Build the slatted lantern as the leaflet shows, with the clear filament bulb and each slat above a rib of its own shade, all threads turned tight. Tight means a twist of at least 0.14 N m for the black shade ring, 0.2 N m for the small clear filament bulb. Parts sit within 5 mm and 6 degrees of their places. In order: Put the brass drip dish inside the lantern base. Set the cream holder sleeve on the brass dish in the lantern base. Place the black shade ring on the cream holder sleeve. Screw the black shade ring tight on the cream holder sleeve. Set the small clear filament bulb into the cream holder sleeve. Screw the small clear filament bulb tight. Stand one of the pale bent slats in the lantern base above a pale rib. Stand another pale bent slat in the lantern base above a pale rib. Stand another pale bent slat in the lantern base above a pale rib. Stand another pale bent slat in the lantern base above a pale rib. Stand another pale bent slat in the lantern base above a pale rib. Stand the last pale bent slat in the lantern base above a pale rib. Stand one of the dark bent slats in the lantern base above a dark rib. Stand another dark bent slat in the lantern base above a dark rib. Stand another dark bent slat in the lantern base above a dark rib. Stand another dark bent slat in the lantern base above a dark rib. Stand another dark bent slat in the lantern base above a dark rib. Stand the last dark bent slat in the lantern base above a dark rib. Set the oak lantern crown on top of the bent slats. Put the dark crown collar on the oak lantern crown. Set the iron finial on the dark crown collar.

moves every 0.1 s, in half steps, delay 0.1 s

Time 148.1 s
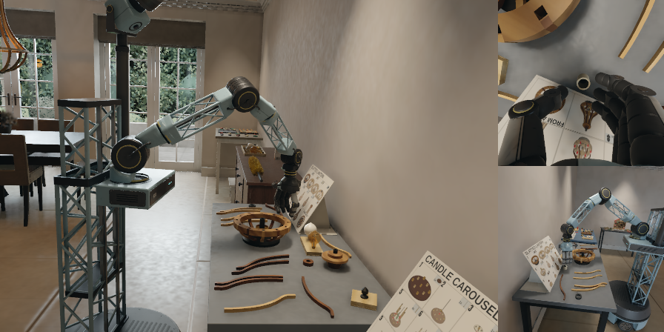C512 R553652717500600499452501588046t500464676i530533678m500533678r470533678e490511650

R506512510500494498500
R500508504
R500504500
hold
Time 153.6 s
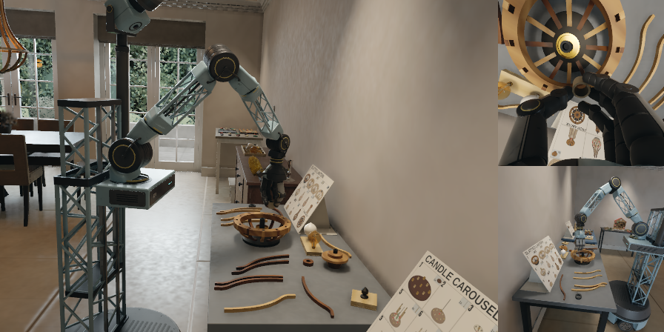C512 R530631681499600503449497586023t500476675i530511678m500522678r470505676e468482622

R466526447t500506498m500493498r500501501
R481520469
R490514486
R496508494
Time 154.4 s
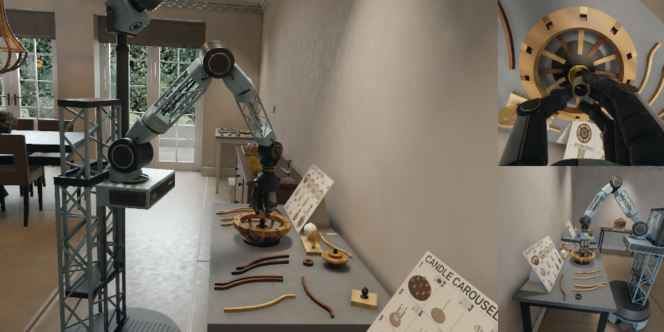C512 R522637668498600503449496586024t500475676i530511678m500522678r470506677e466480616

R500504498
R500508498498500498500
R500508498
R500506500
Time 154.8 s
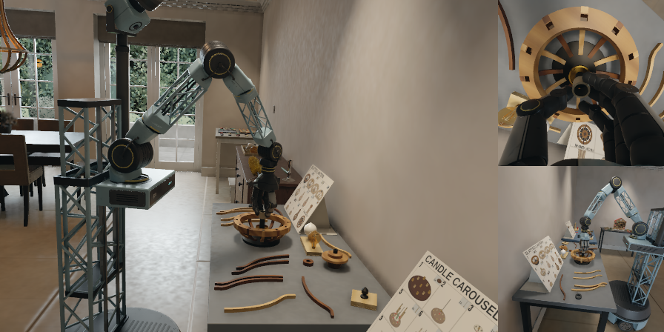C512 R522638668498600502449497586024t500475676i530511678m500522678r470506677e466481617

R500506500
R500508500
hold
hold
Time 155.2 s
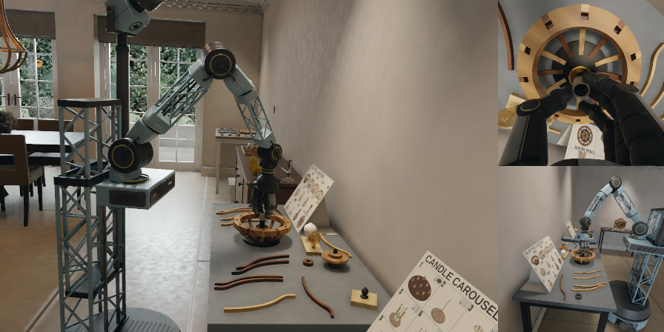C512 R522640668498600502449497586024t500475676i530511678m500522678r470506677e467481618

hold
R500512500
R500526500
R500538500
R500542500
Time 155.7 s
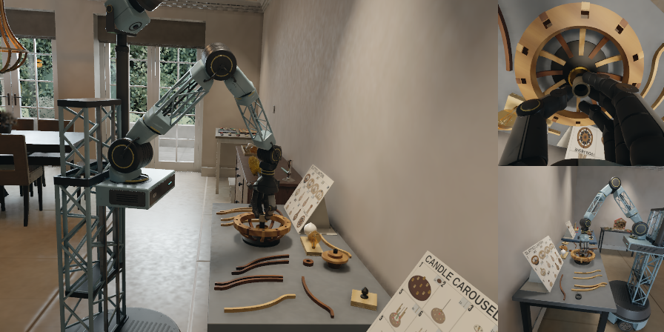C512 R522642668498600502449497586024t500475676i530511678m500522678r470506677e469483618

R500534500
R500522500
R500510500
hold
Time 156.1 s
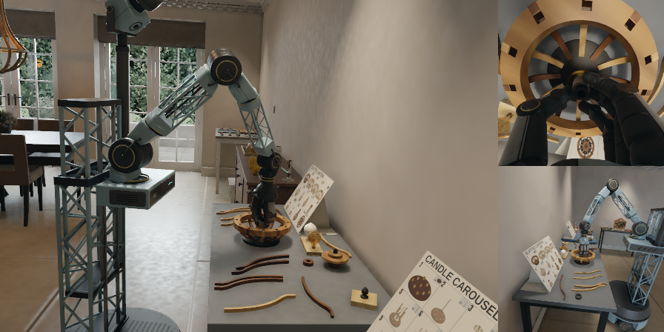C512 R522649668498600502449497586024t500475676i530511678m500522678r470506677e473487620

hold
hold
Rt500503499i500497499m500497499
Rt500499500i500499500m500499500
Ri500501500m500501500r500501500
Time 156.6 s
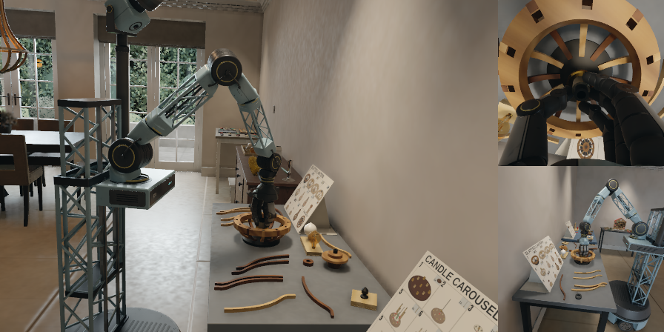C512 R522650668498600502449497586024t500475676i530511678m500522678r470506677e473487620

hold
Rt500499500i500501500m500501500r500502500
Ri500501500m500502500r500502500
Rt500495500i500506500m500505500r500506501
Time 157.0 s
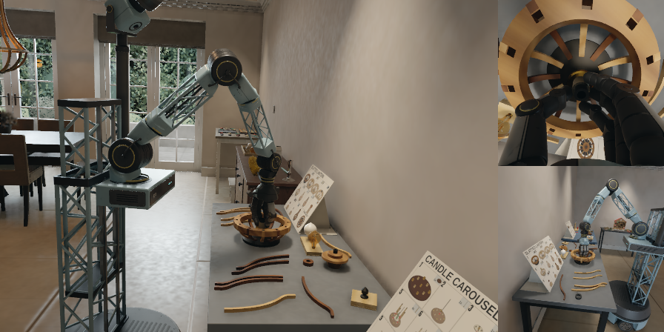C512 R522650668498600502449497586027t500474676i530512679m500524679r470507677e473487620

Rt500490500i500511499m500508500r500514501
Rt500489500i500517499m500510500r500517501
Rt500491500i500517500m500509500r500518501
Rm500505499r500514500
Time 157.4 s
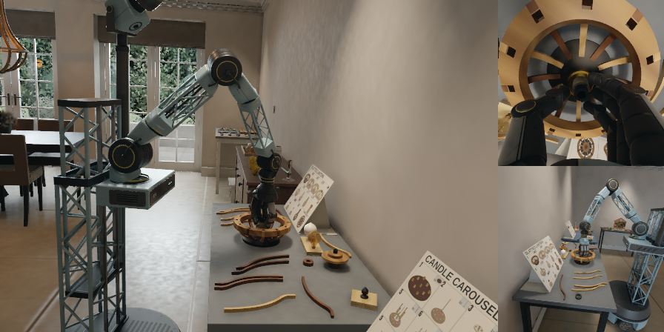C512 R522650668498600502449497586042t500466676i530522678m500531679r470519678e473487620

Rt500499500i500506500m500501499r500509500
Rt500501500i500502500m500498500
Rt500502500
Rt500503500
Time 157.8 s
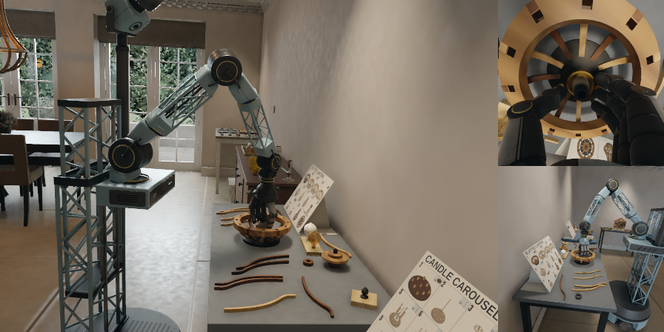C512 R522650668498600502449497586050t500462676i530534678m500535678r470533678e473487620

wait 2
R500492500
R500480500
R498464500
R498456500
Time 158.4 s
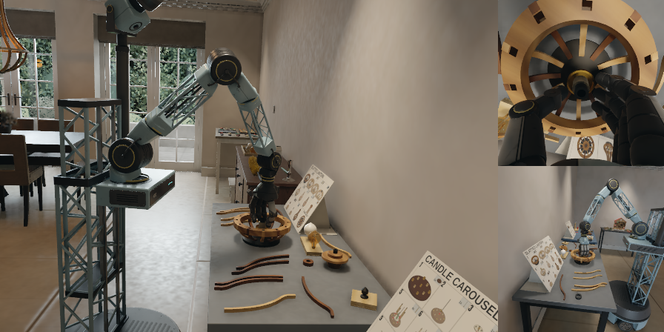C512 R522648668499600502449497586046t500464676i530534678m500534678r470533678e472486620

R500462500
R500474500
R500488498
R500494500
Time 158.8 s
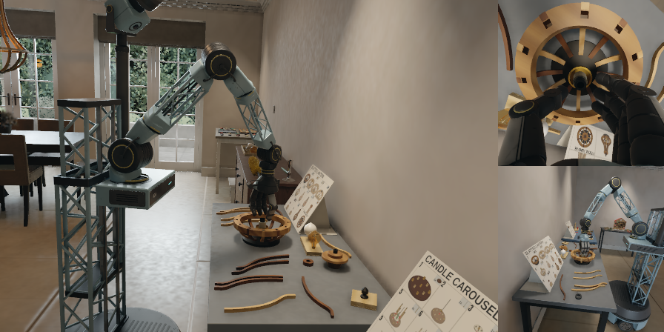C512 R522640668499600502449497586046t500464676i530534678m500534678r470533678e468482618

hold
hold
Rr500501500
Rt500492503i500512502m500508502r500514503
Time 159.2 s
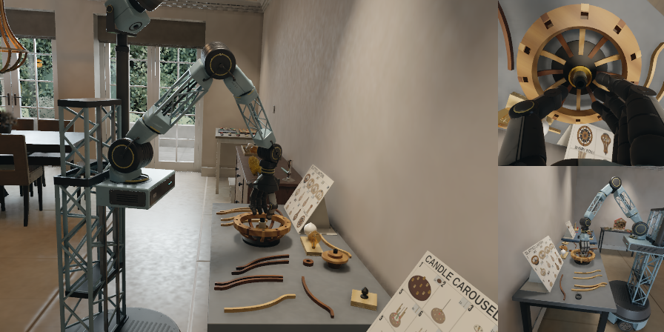C512 R522639668498600502449497586046t500464676i530534678m500534678r470533678e467481618

Rt500473506i500538503m500526505r500543503
Rt500455503i500574489m500542503r500565494
Rt500452497i500568483m500542498r500572479
Rt500468495i500545482m500533495r500550477
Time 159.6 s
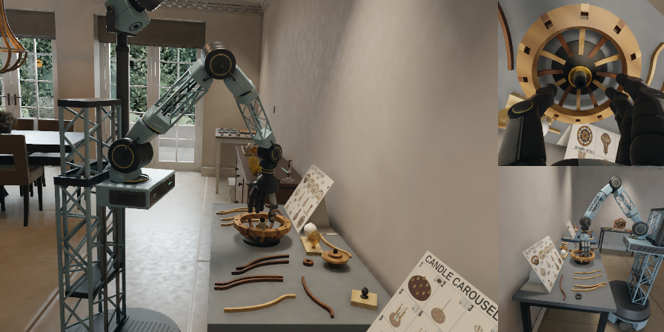C512 R522639668498600502449497586108t500434682i530587678m500566683r470584679e467481618

Ri500519488
Rt500490497i500511492r500511491
Rt500494498i500508494
R500498500t500498498i500508494m500499499
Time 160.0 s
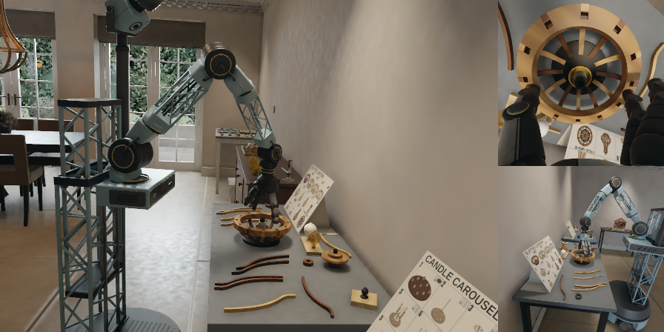C512 R522639668498600502449497586152t500409677i530619661m500590679r470623658e467481618

R500490506500498500500t500505499m500495499
R499478518500496500500t500508500m500492500
R495472542500492500500t500510500m500491500
R494472562500488500500t500510500m500490500
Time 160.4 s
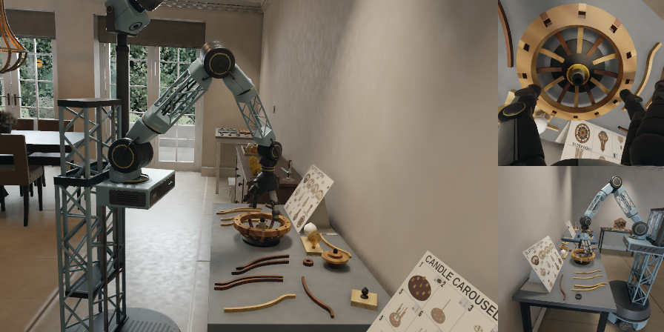C512 R522636671498600502448497585145t500414676i530625657m500583678r470624657e466480618

R492478576500486500500t500509500m500490500
R492482580500486500500t500507499m500490499e509506530
R491488582500486500500t500506500m500489500
R493494584500484500500t500506500m500489500
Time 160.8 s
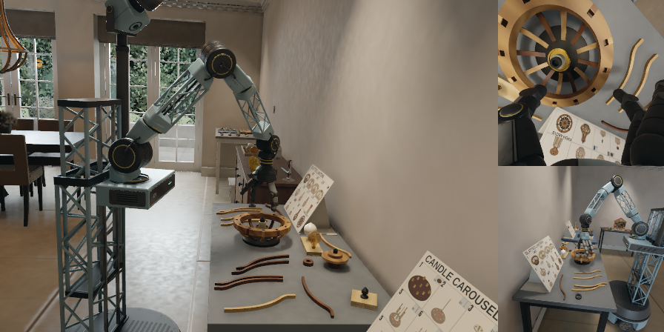C512 R520632686498600502439498579122t500425676i530625656m500570678r470624657e466480624

R493496584500484500500t500507500m500489500
R493500584500484500500t500508500m500489500
R491502582500484500500t500508500m500489500
R491504582502484500500t500508500m500488500
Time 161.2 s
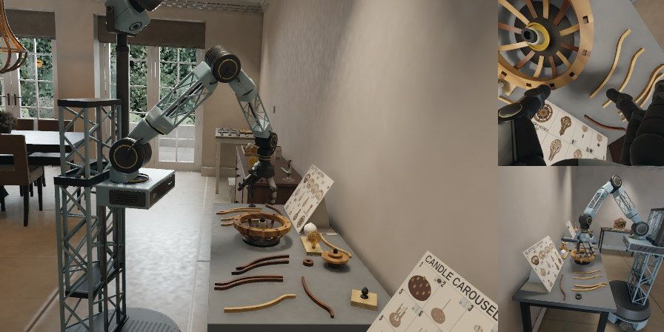C512 R518631702498600501431498573104t500431676i530625656m500558678r470624657e470484633

R491506582502482500500t500509499m500488495
R493508582500482500500t500509500m500488490
R493510584500484498500t500509500m500489486
R491512582500484498500t500509500m500496493
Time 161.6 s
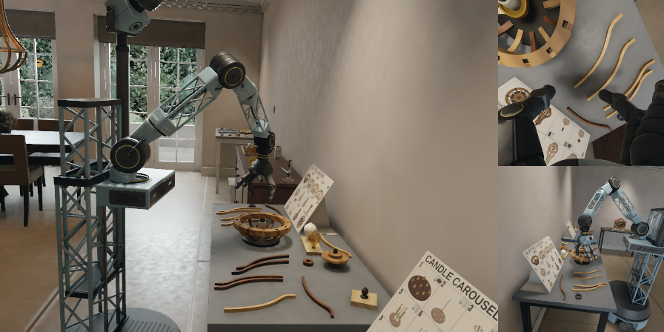C512 R517633722497600501422498562076t500441676i530625656m500541671r470624657e474489643

R490514580502482500500t500509499m500496493
R492516580502482500500t500510494m500497494
R492518580502484500500t500511489m500497495
R491518582500484498500t500511485
